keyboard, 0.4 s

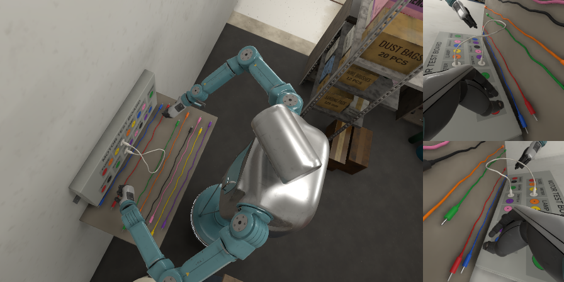R -59 1273 718, -54 76 36, -57 -1 -82, 6, tips 15 32 125, 16 62 125, 7 44 74. L -240 1257 274, -64 76 11, -16 1 -99, 5, tips 15 -32 124, 16 -61 125, 7 -44 74. Base. Camera 1346, 12 91 40, 99 -14 0

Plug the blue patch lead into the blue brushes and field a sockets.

R> d11 f19 w47 k1 e2 l2 L> a14 f33 s21 q2 l2
